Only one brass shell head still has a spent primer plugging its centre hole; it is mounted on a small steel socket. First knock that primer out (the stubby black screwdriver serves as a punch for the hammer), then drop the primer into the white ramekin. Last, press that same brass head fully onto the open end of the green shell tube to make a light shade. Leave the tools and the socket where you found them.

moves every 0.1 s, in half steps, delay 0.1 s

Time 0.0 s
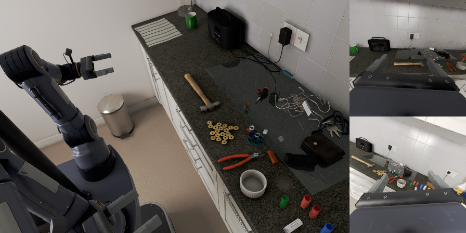C546 R464626304578507562559459430110e372595324 L407638472596507527527502404110e371585399

hold
R505504513498498502500
R511514535498494504495e488506499
R516522560495488506500e480510496
R522530581493484509491e486508497
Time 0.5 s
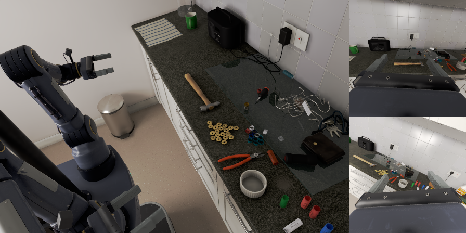C546 R466628309576509564562459433110e371596324 L407638472596507527527502404110e371585399

R527534595491482511500e494502495
R528536599489480511497e503496490
R526540601489480511500e512492481
R526538599491480511496e521486474
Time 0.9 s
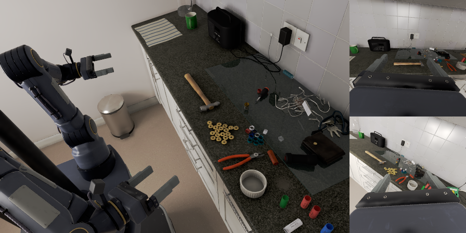C546 R471636330565520573574460446098e370596323 L407638472596507527527502404110e371585399

R526538599491480511500e534480465
R528538601491480511496e548474459
R526538599491480509500e563470452
R526538597491480509497e580468446
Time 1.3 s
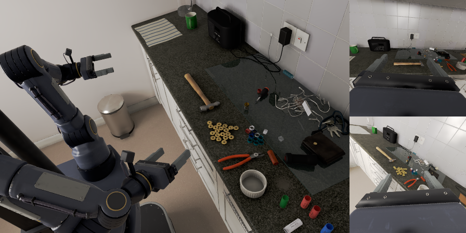C546 R477644352551531580584463460090e377592316 L407638472596507527527502404110e371585399

R526536597491480511500e599470440
R526536597491480511500e618478429
R522530583491484509496e618490423
R515520556493488507500e602502428 L500498498
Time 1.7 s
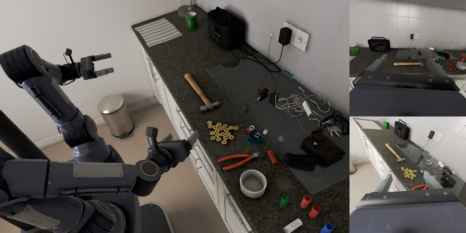C546 R483653373536540584592468476083e398586302 L407638472596507527527502404110e371585399

R508514539495492506500e594514423
R507510531498492504500e611536395
R511506531498494502500e623554396
R513510535498494502497
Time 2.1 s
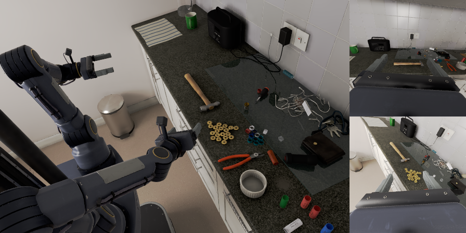C546 R485656382528544585594471484083e421590283 L407638472596507527527502404110e371585399

R514512544498492504500
R511518553495490506500
R513520556493490505500e569514535
R514520560493488507496e570516545
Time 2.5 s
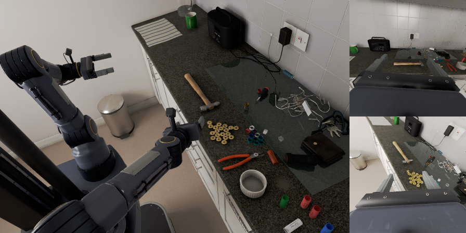C546 R488660392522547585596474490080e441597279 L407638472596507527527502404110e371585399

R518526576493484509500e574516568
R521532593491480509496
R522536597491480509500
R524536599489480511497
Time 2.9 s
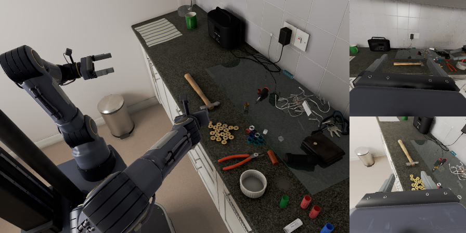C546 R493666410507554584598480504072e458601293 L408638472596507527527502404110e371585399

R523534595491480511500
R523532595491480509496
R525532595491480509500
R523532595491480511496
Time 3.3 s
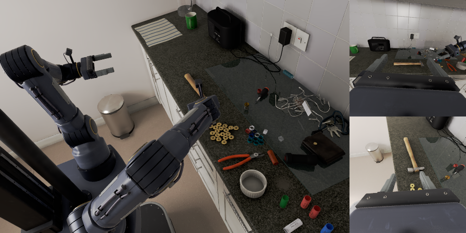C546 R499674431490560579597489520065e471610316 L408638472596507527527502404110e371585399

R525534595493482511500
R523540591493484509500
R518554582495488506500
R513566574498492504500
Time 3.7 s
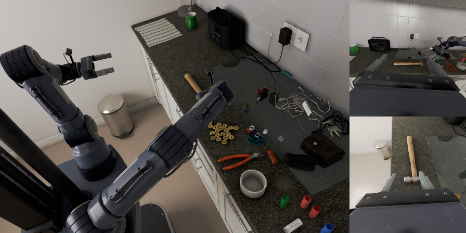C546 R504683452474564572594499534061e477627342 L408638472596507527527502404110e371585399

R508574559
R504566545
R503548530
R502530520
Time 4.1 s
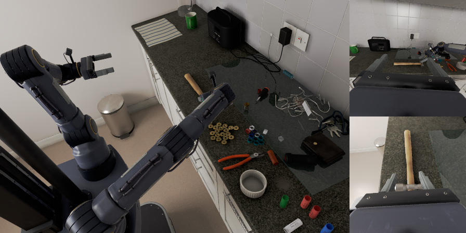C546 R505699464472565571593501537061e476647359 L407638472596507527527502404110e371585399

R501512508
hold
hold
hold
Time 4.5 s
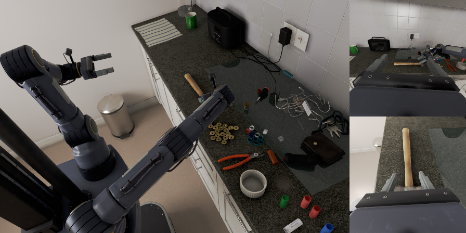C546 R505702466472564571593500536061e475653362 L407638472596507527527502404110e371585399

hold
R498496496
R499496494
hold
hold
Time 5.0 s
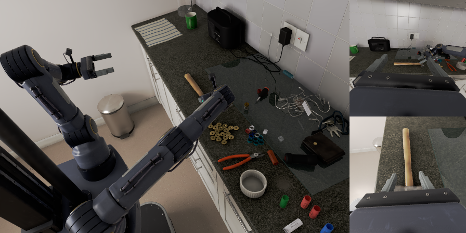C546 R505702466472564571593500536061e475652362 L407638472596507527527502404110e371585399

hold
R495510508500500500494
R490522517500500500489
R488530523
R490530521
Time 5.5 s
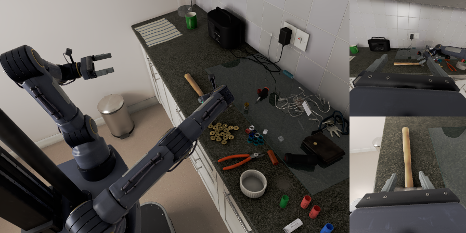C546 R505704468472564571593500536061e474655364 L407638472596507527527502404110e371585399

R493528511
R496524504
R498512498
hold
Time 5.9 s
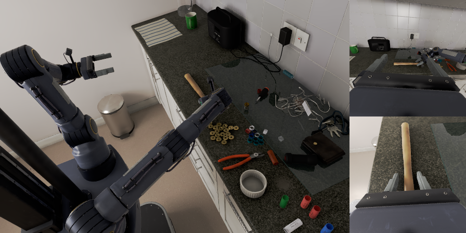C546 R503711471472564571593500536050e472663368 L407638472596507527527502404110e371585399

hold
R498498498500500500460
R498498498500500500460
R498498498500500498460
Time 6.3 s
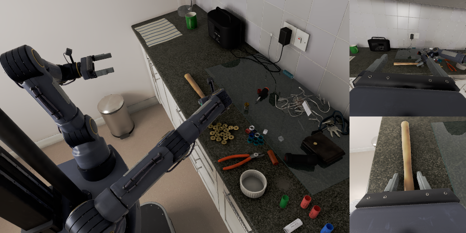C546 R503711471472564571593500536050e472663368 L407638472596507527527502404110e371585399

hold
R500496496502500500460
R498498496500500500469
R498498498500500500500
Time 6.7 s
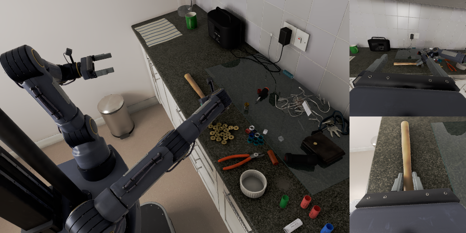C546 R503711471472564571593500536024e472663368 L407638472596507527527502404110e371585399

hold
hold
hold
R498476496
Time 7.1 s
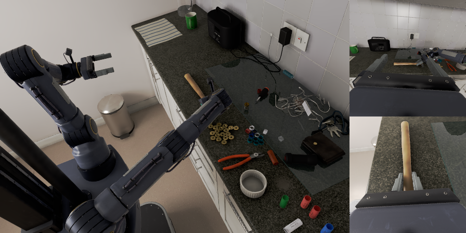C546 R503711471472564571593500536024e472663368 L407638472596507527527502404110e371585399

R498454496
R501434488502500498500
R504434476505498494500
R515436455511496487500
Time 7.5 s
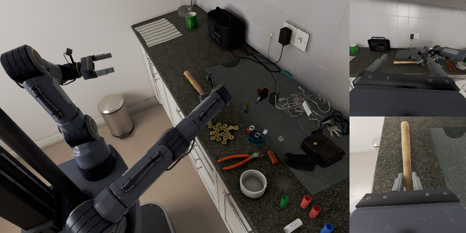C546 R503704471473564571593499536024e472657366 L408638473596507527527502404110e371585399

R521444434514494481500
R526446416516492478500e541426396
R527446412518492478500
R529444410521492476500
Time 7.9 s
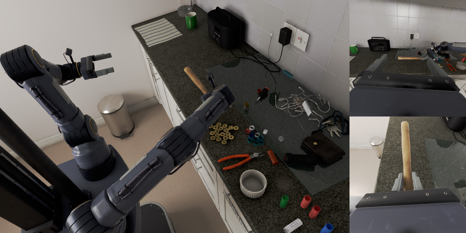C546 R508692458478561576590484539024e479639349 L407638472596507527527502404110e371585399

R527446410519492474500
R527448412519490474500
R529448410519490474500
R529456412521492474500
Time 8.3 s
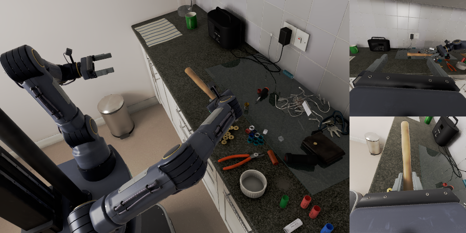C546 R514681439484553584582460541024e484630325 L407638472596507527527502404110e371585399

R528462416521492474500 L500500498500500500495
R526472420521490474500 L518508504
R526476420521490472500 L539518512500498502487
R524480424521492472500 L560528520498496504500
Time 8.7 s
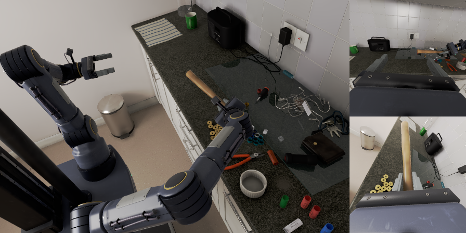C546 R521673421488542590569439538024e485629305 L409639473596507527527502404105e370585400

R522482424521492472500 L576534526497496506491
R522482424521490472500e501542426 L588540529497494506500
R524482424521490472500 L593542531497494506491
R524482424521492472500 L593544531495494506500
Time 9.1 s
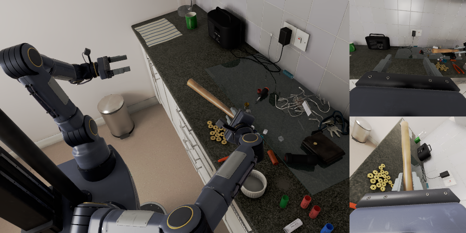C546 R526670404489531595551420532024e485636288 L425646478595511529529502404088e366585405

R522480426521492474500 L592542529497494508491
R522480422523490472500 L596542526497494508500
R522482422523490472500 L599542520495494508491
R522484424521492472500 L597540516495494510500
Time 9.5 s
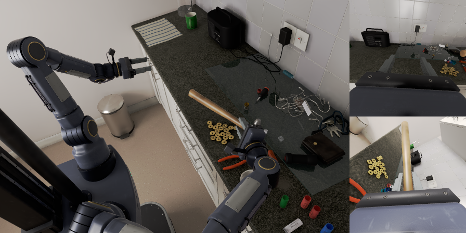C546 R531666387488518598531407521024e484645275 L447656485593516532533501406070e363588422

R520480424521492472500 L598540510495494512496
R517482427521492474500 L600538502495494514500
R516484437518492478500 L599536496493494513496
R510488459512494485500 L577528492495496512500
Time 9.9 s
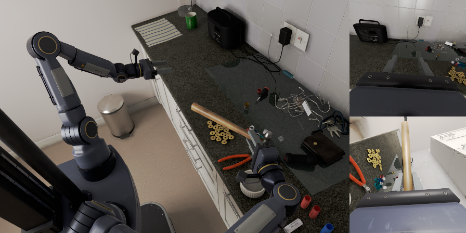C546 R536663371484506599510401507024e482653267 L469665487590525535537500407057e367594441

R504492480507498493500 L549518491497498508500
R499494492504498496500 L533510493497498506500
R499494492502498496500 L533512493495498506500e540502502
R501494492502498496500 L535512493495498506500e556492483
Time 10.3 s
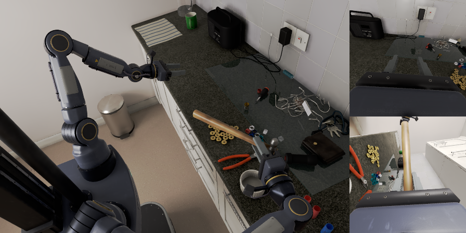C546 R538662364481501598502400501024e482656266 L482670485587532536539500408053e375598448

R501496492 L535510491497498506497e565488470
R498496496502500498500 L537510490497496506500e568488463
L539510488497496508500e570492459
R498496500 L541510488497498508500e569494457
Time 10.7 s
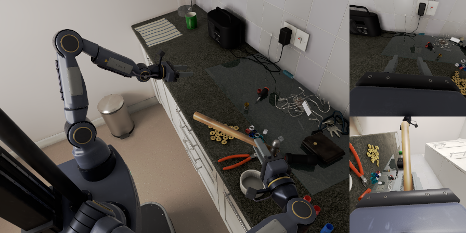C546 R539661363481500598500400500024e482656266 L490673484585537537540499408050e388596443

L542510486497498508497e567498456
L558516482495496512500e582506448
L581522474492494515496e599516438
L596526465492494517500e605528436
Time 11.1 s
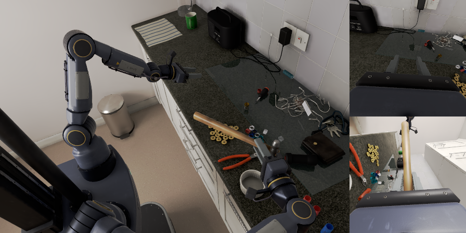C546 R539661363481500598500400500024e482656266 L501676481582544537542499409047e403595433

L596526465492494517497e594536447
L596526465492494517500
L592526469490494517497e573550489
L596528467490494517500e567560515
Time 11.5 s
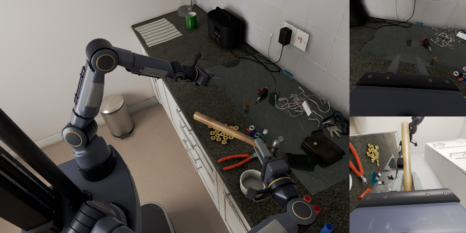C546 R539661363481500598500400500024e482656266 L523682473573557538546499411040e423602422

R496496502 L595528471492494517497e565572531
L594530469492496515500e565584535
L592534469493496513500e569602533
L585540472495498510500e568612525
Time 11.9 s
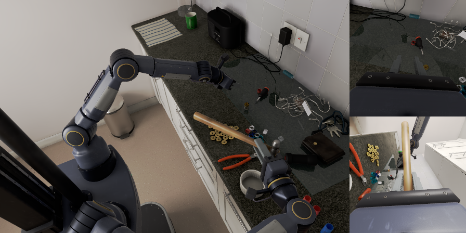C546 R539661363481500598500400500024e482656266 L544688466563568536549500413034e437617426

L574544479e562614506
L558540484
L539528490500500498500
L521510494
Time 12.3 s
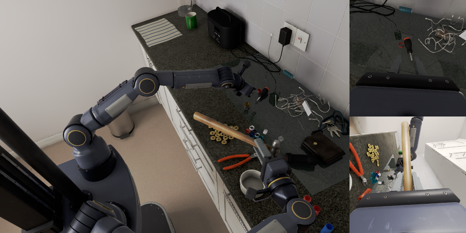C546 R539661363481500598500400500024e482656266 L561698461559573535551501414034e450640428

L504504498
L498498500
hold
hold
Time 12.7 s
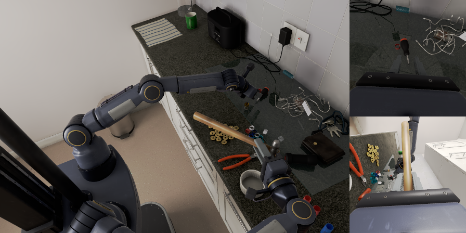C546 R539661363481500598500400500024e482656266 L564700460560572535551500414034e452645427

hold
hold
R496496504 L494498501
R493496505 L492496501
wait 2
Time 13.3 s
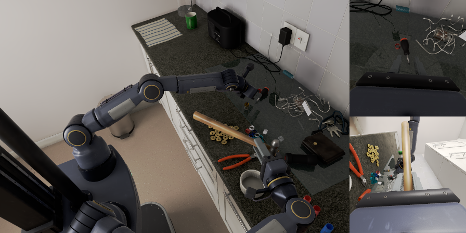C546 R538661363481500598500400500024e482656266 L564700460560572535551500414034e452645427

hold
L502512502500498500492
L506526503500496500486
L506534503
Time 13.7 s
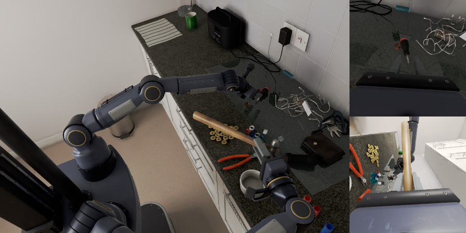C546 R538661363481500598500400500024e482656266 L565701460559572536551501414034e452646427

L506532505498498500500
L502528504
L498522502500498498500
L496510500
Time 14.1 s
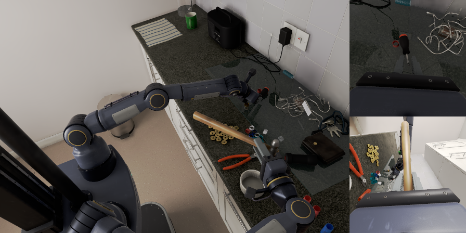C546 R538661363481500598500400500024e482656266 L566708461559572536553500415020e455655426

hold
hold
hold
L494500499
L494502499
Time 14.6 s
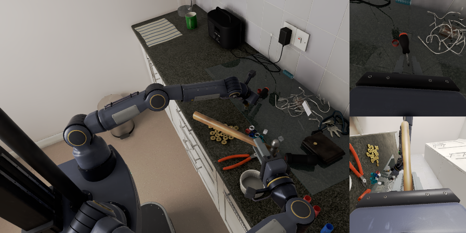C546 R538661363481500598500400500024e482656266 L567709460559572537553500415020e455656425

L494504499
L494506501
L494506501
L496498502
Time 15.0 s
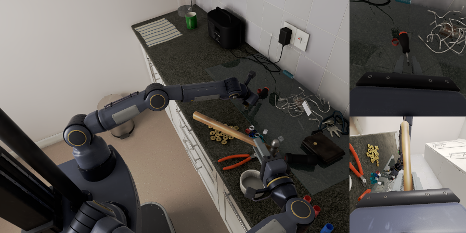C546 R538661363481500598500400500024e482656266 L566710460559572537553500415020e455656426

hold
hold
L494498499
hold
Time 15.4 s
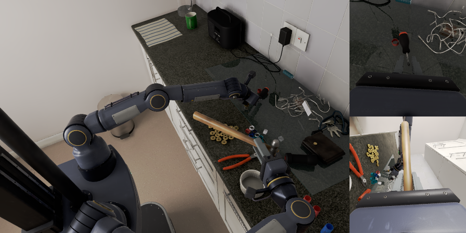C546 R538661363481500598500400500024e482656266 L567710460559572537553500415020e455656426

hold
hold
hold
L494496499500500500480
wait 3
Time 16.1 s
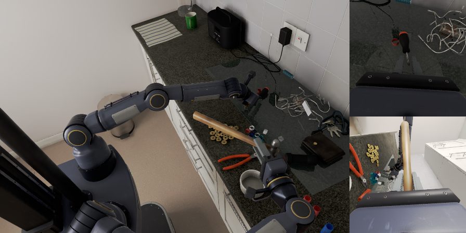C546 R538661363481500598500400500024e482656266 L566710460559572537553500415020e455656426

L496498502
hold
hold
hold
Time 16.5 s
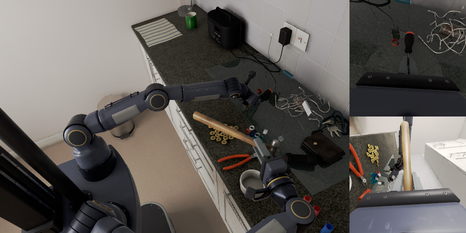C546 R538661363481500598500400500024e482656266 L566710460559572537553500415003e455656425

L492476499
L486454499500502500500
L469448507500506500500
L450458521500510500500
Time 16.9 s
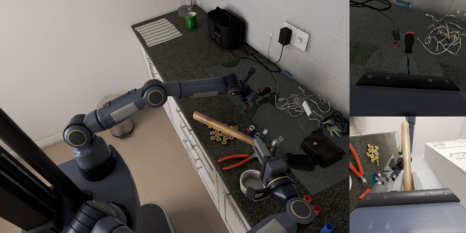C546 R538661363481500598500400500024e482656266 L565704460559572536552500415003e454651426

L428474539498516500500
L415488546498522500500
L407496543500526500500
L408498531500532500500
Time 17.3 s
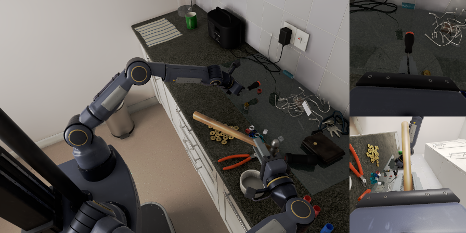C546 R538661363481500598500400500024e482656266 L550700468564572528540500408003e442631438

L420500512498536500500
L434500497498538500500
L439502490500538500500
L439502488500538500500
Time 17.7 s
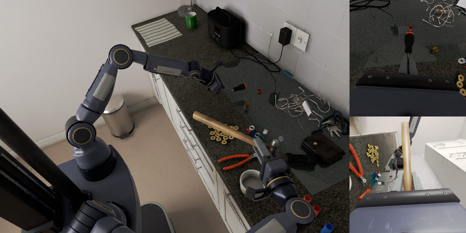C546 R538661363481500598500400500024e482656266 L533700470569572510515500401003e424624455

L439502488500538500500e433528568
L439502490498538500500e433540566
L439500490498538500500e431550565
L437502490498540500500
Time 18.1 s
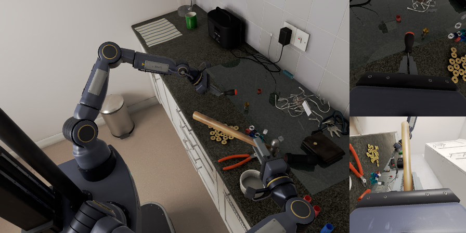C546 R538661363481500598500400500024e482656266 L520701467569572491487500401003e409628469

L437502488498540500500
L441504484498538500500
L443508482500536500500e456558534
L446512480498536500500e463562530
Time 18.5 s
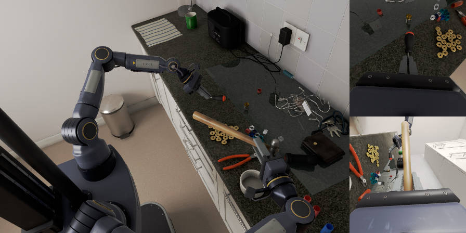C546 R538661363481500598500400500024e482656266 L507701464563572472459500409003e395638479

L446512480498538500500e472548521
L448510481498538500500
L450512481500536500500
L453512483500532500500
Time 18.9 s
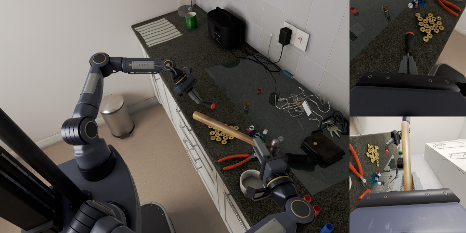C546 R538661364481500598500400500024e482656266 L496704460553572455436500423003e388647484

L465518486498524500500
L479524490498514500500
L490526495
L494522499
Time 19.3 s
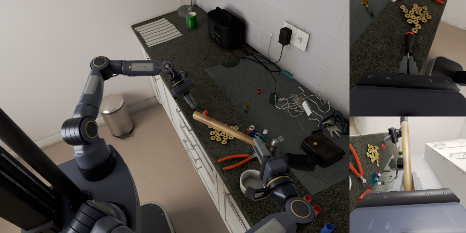C546 R538661364481500598500400500024e482656266 L490709457546572447425500434003e386653486

L498512500
L498502500
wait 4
L500498498
hold
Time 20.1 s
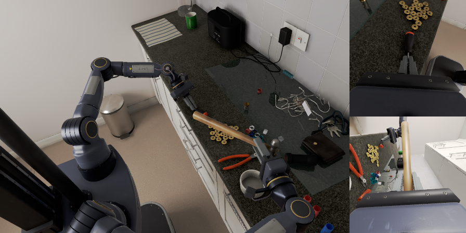C546 R538661364481500598500400500024e482656266 L490711458546572447425500434003e386655486

hold
hold
L498498500500500500525
hold
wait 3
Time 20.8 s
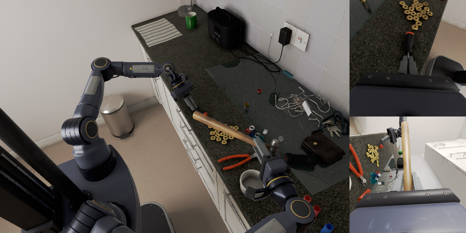C546 R538661363481500598500400500024e482656266 L490711457546572447425499434003e386655486

hold
hold
hold
L498486500500500500505
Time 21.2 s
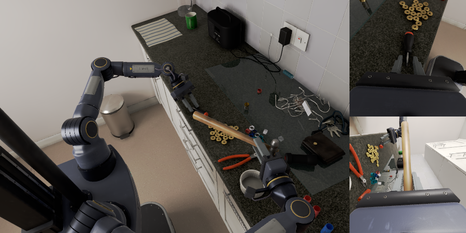C546 R538661363481500598500400500024e482656266 L490711457546572447425499434028e386655486

L496464504
L492442501502502496508
L488434495505504490500
L488436483508506483500
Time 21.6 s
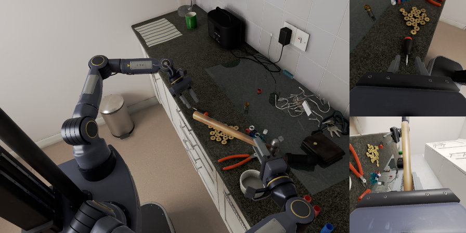C546 R538661364481500598500400500024e482656266 L489703458547572448424502435041e384651485

L485452468511508473500
L484464458513512467504
L484468456513512467500
L484468456513512467503e464496498
